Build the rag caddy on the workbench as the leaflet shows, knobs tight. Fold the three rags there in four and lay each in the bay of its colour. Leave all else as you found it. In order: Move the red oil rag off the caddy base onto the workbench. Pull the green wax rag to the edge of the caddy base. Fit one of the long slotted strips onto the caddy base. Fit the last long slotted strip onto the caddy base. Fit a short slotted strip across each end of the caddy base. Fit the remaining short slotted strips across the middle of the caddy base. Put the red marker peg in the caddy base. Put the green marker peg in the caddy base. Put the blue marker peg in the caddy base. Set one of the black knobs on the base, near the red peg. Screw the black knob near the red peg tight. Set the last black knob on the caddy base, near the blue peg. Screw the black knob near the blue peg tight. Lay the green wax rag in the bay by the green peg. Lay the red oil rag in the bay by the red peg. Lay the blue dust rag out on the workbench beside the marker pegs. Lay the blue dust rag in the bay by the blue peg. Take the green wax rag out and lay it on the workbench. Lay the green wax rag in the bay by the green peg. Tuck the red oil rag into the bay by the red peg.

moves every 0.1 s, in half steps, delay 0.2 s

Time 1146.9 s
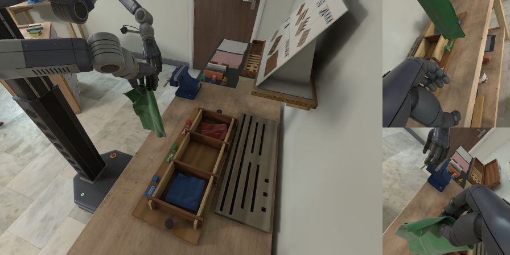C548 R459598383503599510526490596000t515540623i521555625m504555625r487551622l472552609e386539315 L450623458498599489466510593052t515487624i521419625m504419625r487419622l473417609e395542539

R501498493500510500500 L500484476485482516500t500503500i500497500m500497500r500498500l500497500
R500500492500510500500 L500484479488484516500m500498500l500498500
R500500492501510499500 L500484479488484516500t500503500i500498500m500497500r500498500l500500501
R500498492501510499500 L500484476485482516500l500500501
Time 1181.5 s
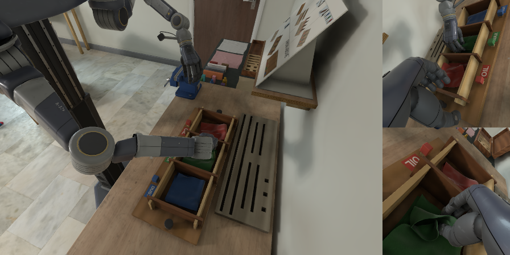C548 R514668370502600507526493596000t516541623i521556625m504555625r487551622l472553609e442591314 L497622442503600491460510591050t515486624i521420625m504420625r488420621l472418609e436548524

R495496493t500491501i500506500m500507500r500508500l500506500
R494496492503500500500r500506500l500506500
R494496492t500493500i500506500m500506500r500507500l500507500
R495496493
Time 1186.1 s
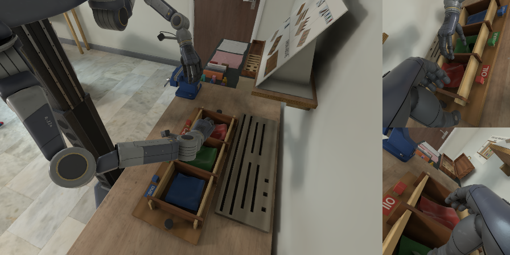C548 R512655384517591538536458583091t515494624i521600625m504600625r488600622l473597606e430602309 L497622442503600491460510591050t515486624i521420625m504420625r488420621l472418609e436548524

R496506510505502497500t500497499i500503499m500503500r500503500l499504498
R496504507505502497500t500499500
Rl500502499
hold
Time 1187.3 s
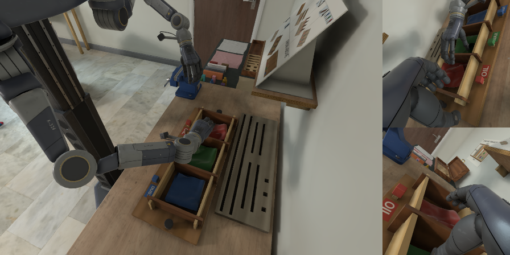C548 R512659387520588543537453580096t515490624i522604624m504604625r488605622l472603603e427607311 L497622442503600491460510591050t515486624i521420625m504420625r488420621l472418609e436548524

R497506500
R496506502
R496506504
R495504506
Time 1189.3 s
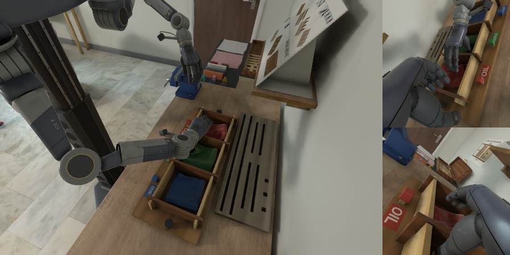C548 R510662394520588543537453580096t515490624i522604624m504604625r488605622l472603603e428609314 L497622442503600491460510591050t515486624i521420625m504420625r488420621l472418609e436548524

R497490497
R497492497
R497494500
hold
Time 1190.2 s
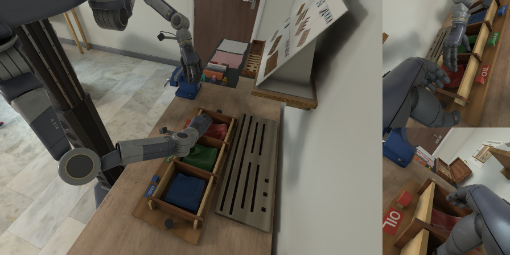C548 R510660394520588543537453580096t515490624i522604624m504604625r488605622l472603603e428608313 L497622442503600491460510591050t515486624i521420625m504420625r488420621l472418609e436548524

R499474486499500501500
R499474480495498503500
R499478477492498503500
R499482475488498505500e513470485
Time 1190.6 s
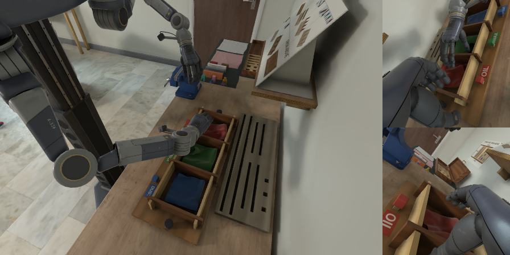C548 R510655391519589541537455581096t515490624i522604624m504604625r488605622l472603603e429604309 L497622442503600491460510591050t515486624i521420625m504420625r488420621l472418609e436548524

R498486472483496507500
R500486473483496507500
R499486475483496507500
R499486475485496508500
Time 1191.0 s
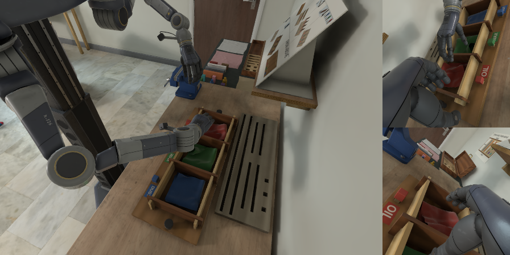C548 R510652385514594531537466586096t515490624i522604624m504604625r488605622l472603603e432596306 L497622442503600491460510591050t515486624i521420625m504420625r488420621l472418609e436548524

R500486473486498506500
R499490477488498505500
R498492485492498503500
R497496492496498502500
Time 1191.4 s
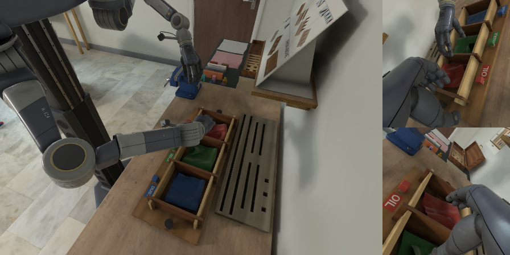C548 R511650380509597521537477590096t515490624i522604624m504604625r488605622l472603603e436588304 L497622442503600491460510591050t515486624i521420625m504420625r488420621l472418609e436548524

hold
hold
hold
R492490488t500501500i500499501m500499500r500499500l500499501 L498500493
R486482474500502500500t500503501i499496501r500497500l500498501 L501500487
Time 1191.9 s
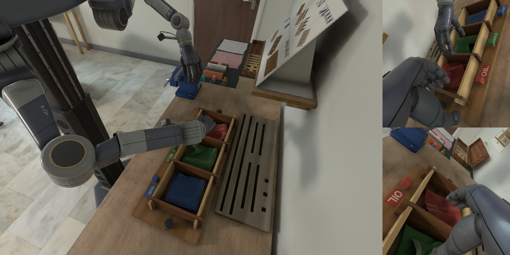C548 R510649379508598519536479591096t515490624i522604624m504604625r488605622l472603603e436586304 L497622442503600491460510591050t515486624i521420625m504420625r488420621l472418609e436548524

R482474460i499496501m500497500l500498501 L500502482501502499500
R477470453t500504500i500496500m500495500r500498500 L502502477
R476468449t500506501i500498500m500499500r500498500l500498501 L501502474
R476468449500502500500t500502500i500497500m500497500l500501500 L501502474500502500500
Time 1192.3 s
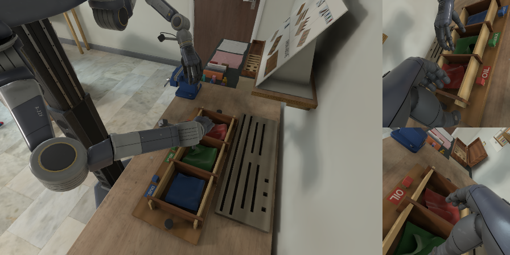C548 R508645372508598519537479590094t515492624i521600625m504602625r488602622l472601604e431583298 L498623439503600491461509592050t515486624i521420625m504420625r488420621l472418609e441547523

R474468448t500502500r500496500l500497502 L503502476
R474472448t500508501i500495501m500496500r500495500l500495502 L503502476503502500500
R474476445500502500500t500499500i500499500m500499500l500496502 L504502474
R474482445t500504500i500497500m500498500r500496500l500497501 L504502471501502499500
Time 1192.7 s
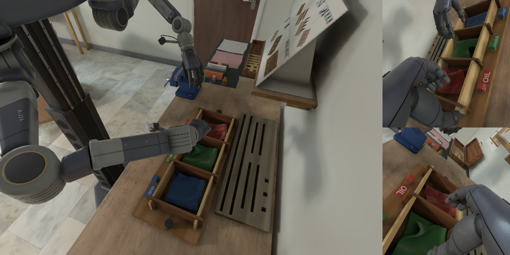C548 R503638361509598519538479590085t515497625i521597625m504598625r488598622l472599605e423580291 L499624434503600491462509592050t515486624i521420625m504420625r488420621l472418609e448545520

R473486444500502500500t500499499i500499499m500496500r500498500 L503502470500504500500
R473488444t500501499i500496499m500494500r500496500 L503502470
R471490442500502500500t500502499i500497500l500498501 L504502471500502500500
R473490444t500504500m500499500r500496500l500496502 L504502471503502500500e537492477
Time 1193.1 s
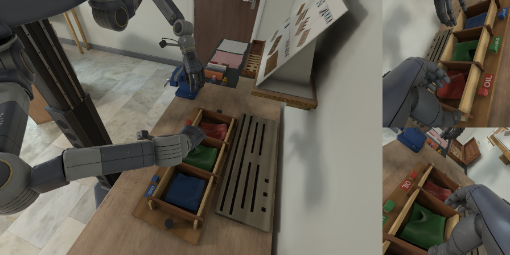C548 R498635349509598519540479589078t515500625i521593625m504594625r488594622l472594607e414578285 L500625428503600492464508593050t515486624i521420625m504420625r488420621l472418609e455543516

R473490444500502500500i500497500m500497500 L503502470e534502480
R471492442499504501500t500504500i500497500m500498500r499495500l501495501 L504502469500502500500
R470492444t500510500i500494500m500497500 L505504467e534508480
R471494448500502500500t500504500m500495500r500496500l500497500 L504504469e532512483
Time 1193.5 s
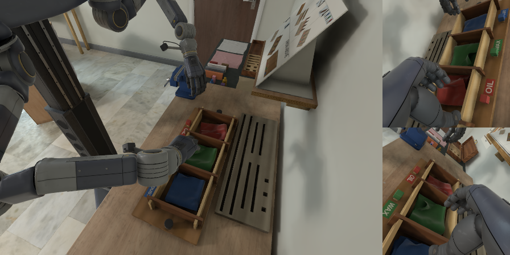C548 R492633336510598519541479589071t515504624i521589625m504590625r488589622l472591609e404578282 L502625421502600494465507594050t515486624i521420625m504420625r488420621l472418609e463542512

R479494457i500499500m500499500l500499500 L501504474e526508483
R483496471t500506500i500496500m500497500 L500502482e520500483
R491498486t500499500i501500500 L500500492e512500489
R496498496t500499500
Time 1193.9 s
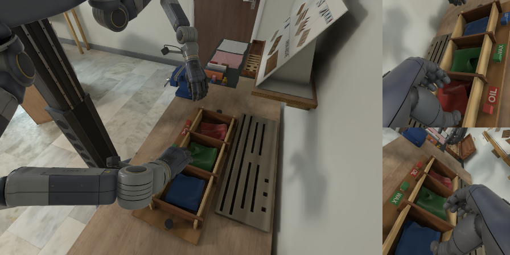C548 R487632326510598519542479588061t515509624i521585625m504587625r488585622l473587609e399577281 L503626415502600493466507594050t515486624i521420625m504420625r488420621l472418609e467543509

Ri500501500
hold
hold
hold
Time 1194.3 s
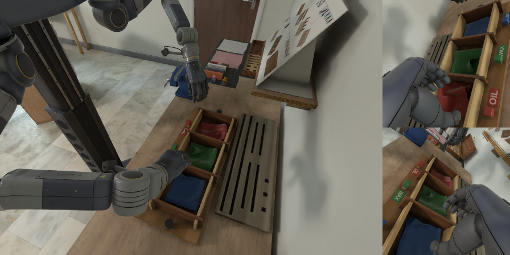C548 R486632324510598519542479588060t515510625i521584625m504585625r488585622l473587609e398577280 L503626414502600493466507594050t515486624i521420625m504420625r488420621l472418609e468543508

Le499518504
Le493548517
Le489570522
Le487582518
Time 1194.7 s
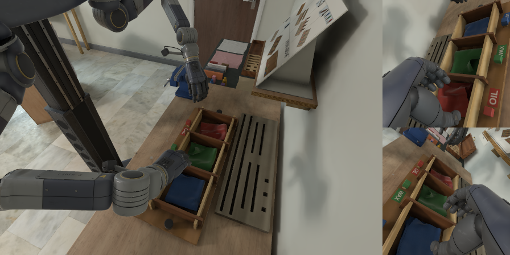C548 R486632324509598519542479588060t515510625i521584625m504585625r488585622l473587609e398577280 L503626414502600493466507594050t515486624i521420625m504420625r488420621l472418609e467548509

Re503500500 L499500501e485588514
R499498501 Le484588509
Le483588501
Re503508503 Le481592494
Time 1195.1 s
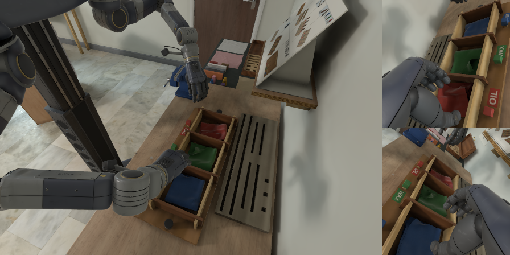C548 R486631324510598519542479588060t515510625i521584625m504585625r488585622l473587609e398577280 L503626414502600493466507594050t515486624i521420625m504420625r488420621l472418609e463566513

Le481592486
R497500500500502500500 Le482590478
Le483586471
Le482584466
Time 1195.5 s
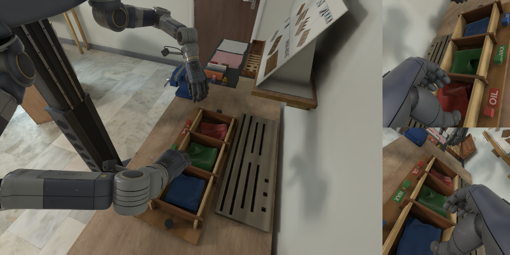C548 R486632324510598519543479588060t515510625i521584625m504585625r488585622l473587609e398578280 L503627414502600493466507594050t515486624i521420625m504420625r488420621l472418609e459586511

Le483580458
Le483576453
Le484570449
Le485564444
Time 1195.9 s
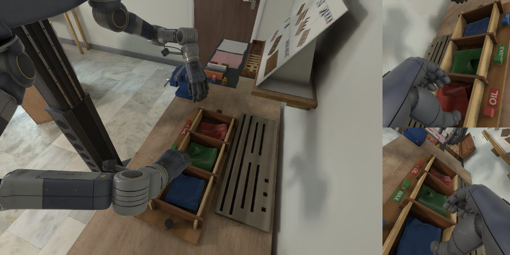C548 R486632324510598519543479588060t515510625i521584625m504585625r488585622l473587609e398578280 L503627414502600493466507594050t515486624i521420625m504420625r488420621l472418609e454604502

Le487560440
L500498500e486552437
Le488546438
Le489540440
